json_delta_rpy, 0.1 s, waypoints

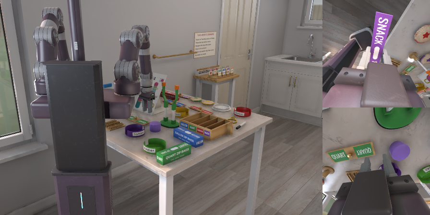R 407 -265 984, 0 -1 -100, -69 -72 1, 38. L 355 210 1070, -1 1 -100, 86 -51 -1, 33. Base. Camera -1260 -354 1555, 95 0 -32, 0 -100 0

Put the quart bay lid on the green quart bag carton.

{"right": {"position": {"x": 75.4, "y": 80.5, "z": -30.4}, "rotation": {"roll": 0.7, "pitch": -0.7, "yaw": 1.1}}, "left": {"position": {"x": 0.1, "y": 0.0, "z": 0.2}, "rotation": {"roll": -0.3, "pitch": 0.2, "yaw": -0.3}, "grip": 0.32}, "base": {"forward": -0.2, "left": 0.0, "turn_left": 0.0}}
